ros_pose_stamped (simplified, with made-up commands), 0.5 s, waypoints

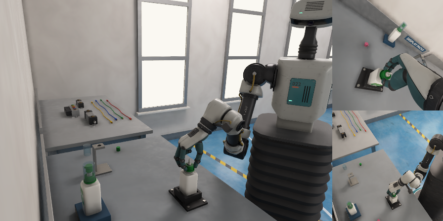R 420 -324 957, 0 0 -100, 68 -73 0, 26, tips 14 26 124, 24 66 126, 6 68 126, -10 42 56, -22 41 51. Base. Camera 1128 -61 1375, -86 -44 -28, -46 89 2
pose: {position: {x: 0.4200, y: -0.3238, z: 0.9570}, orientation: {x: -0.930, y: -0.367, z: -0.001, w: 0.002}}
gripper: {position: 0.0264}
thumb: {thumb_x: 0.0144, thumb_y: 0.0256, thumb_z: 0.1244}
index: {index_x: 0.0243, index_y: 0.0656, index_z: 0.1258}
middle: {middle_x: 0.0060, middle_y: 0.0683, middle_z: 0.1257}
ring: {ring_x: -0.0104, ring_y: 0.0421, ring_z: 0.0562}
little: {little_x: -0.0217, little_y: 0.0413, little_z: 0.0513}
base: {forward: 0.0000, left: 0.0000, turn_left: 0.000}

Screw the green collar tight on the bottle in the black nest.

pose: {position: {x: 0.4195, y: -0.3254, z: 0.9573}, orientation: {x: -0.736, y: -0.677, z: 0.000, w: -0.001}}
gripper: {position: 0.0361}
thumb: {thumb_x: 0.0154, thumb_y: 0.0215, thumb_z: 0.1243}
index: {index_x: 0.0234, index_y: 0.0728, index_z: 0.1257}
middle: {middle_x: 0.0061, middle_y: 0.0734, middle_z: 0.1257}
ring: {ring_x: -0.0098, ring_y: 0.0395, ring_z: 0.0630}
little: {little_x: -0.0214, little_y: 0.0397, little_z: 0.0562}
